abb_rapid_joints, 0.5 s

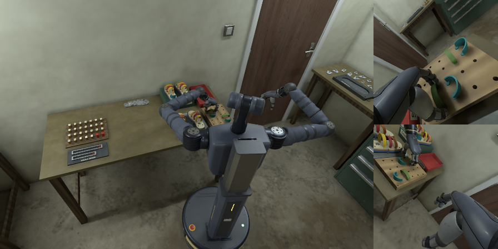R joints 84 83 -64 116 99 -71 -1, 461 -331 169, 0 0 -100, 82 57 0, 82, tips 15 -2 124, 24 95 125, 6 95 125, -10 41 66, -21 39 59. L joints 79 30 -82 84 95 -57 -24, 575 30 19, 0 0 -100, -28 96 0, 63, tips 15 -7 125, 24 -84 126, 7 -85 126, -10 -40 66, -22 -39 60. Torso joints 595. Base. Camera -714 337 1143, 71 -7 -70, -6 -100 4
T_ROB_R: MoveAbsJ [83.9,83.0,-64.0,115.9,98.8,-71.2,-1.1], vmax, fine, tool0;
T_ROB_R: g_MoveTo 82.2;
T_ROB_R: Set_thumb [14.8,-1.9,124.2];
T_ROB_R: Set_index [23.6,95.3,125.4];
T_ROB_R: Set_middle [6.2,95.3,125.3];
T_ROB_R: Set_ring [-10.2,40.5,65.7];
T_ROB_R: Set_little [-21.1,39.0,59.3];
T_ROB_L: MoveAbsJ [79.3,30.1,-82.2,84.4,95.0,-56.8,-24.2], vmax, fine, tool0;
T_ROB_L: g_MoveTo 62.7;
T_ROB_L: Set_thumb [15.0,-6.9,124.6];
T_ROB_L: Set_index [23.9,-84.4,125.6];
T_ROB_L: Set_middle [6.5,-84.7,125.6];
T_ROB_L: Set_ring [-9.8,-40.3,66.2];
T_ROB_L: Set_little [-21.5,-38.8,59.8];
Set_torso [595.0];
Set_base [0.0,0.0,0.0];

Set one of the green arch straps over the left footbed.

T_ROB_R: MoveAbsJ [84.3,82.8,-63.7,115.7,99.0,-71.8,-1.0], vmax, fine, tool0;
T_ROB_R: g_MoveTo 81.7;
T_ROB_R: Set_thumb [14.9,-1.9,124.2];
T_ROB_R: Set_index [23.5,94.9,125.3];
T_ROB_R: Set_middle [6.1,95.8,125.2];
T_ROB_R: Set_ring [-10.2,40.4,65.8];
T_ROB_R: Set_little [-21.3,39.3,59.0];
T_ROB_L: MoveAbsJ [83.6,30.4,-80.7,85.1,97.6,-60.8,-22.6], vmax, fine, tool0;
T_ROB_L: g_MoveTo 46.4;
T_ROB_L: Set_thumb [15.9,-19.6,124.1];
T_ROB_L: Set_index [23.1,-79.6,124.6];
T_ROB_L: Set_middle [6.5,-78.5,124.1];
T_ROB_L: Set_ring [-9.8,-40.3,61.0];
T_ROB_L: Set_little [-20.2,-40.0,54.8];
Set_torso [591.5];
